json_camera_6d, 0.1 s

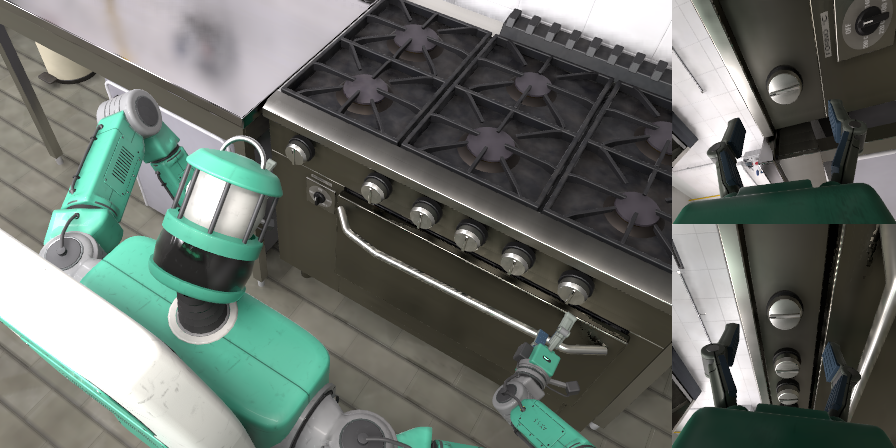R 481 222 1310, 55 -65 53, -24 48 84, 95. L -166 -122 1559, 55 -65 53, -10 58 81, 95. Base. Camera 1933, 3 -62 -79
{"right": {"position": [0.481, 0.222, 1.310], "rotation": [0.797, 0.593, -0.111, -0.240, 0.481, 0.843], "gripper": 0.095}, "left": {"position": [-0.166, -0.122, 1.559], "rotation": [0.829, 0.497, -0.257, -0.096, 0.579, 0.810], "gripper": 0.095}, "base": [0.000, 0.000, 0.000]}

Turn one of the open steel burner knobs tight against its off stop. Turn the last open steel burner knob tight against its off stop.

{"done": true}
